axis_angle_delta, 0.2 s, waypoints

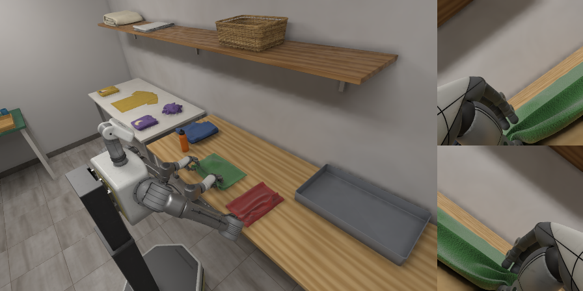R 528 -82 34, 61 0 -79, 79 0 61, 23, tips 15 31 134, 25 70 135, 7 70 135, -11 71 131. L 541 151 33, 61 -7 -79, -78 8 -61, 24, tips 15 -31 134, 25 -70 135, 6 -70 135, -11 -71 132. Base. Camera -160 -964 1131, 52 62 -58, 72 -69 -9

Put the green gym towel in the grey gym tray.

right position: -0.5 0.0 0.1; gripper: 3.3; thumb: -0.1 -0.4 0.0; index: 0.0 0.5 0.0; middle: 0.0 0.5 0.0; ring: 0.0 0.4 0.0
left position: -0.5 0.0 0.1; gripper: 3.2; thumb: 0.0 0.4 0.0; index: 0.0 -0.4 0.0; middle: 0.0 -0.4 0.0; ring: 0.0 -0.4 0.0
base: 0.0 0.1 0.0
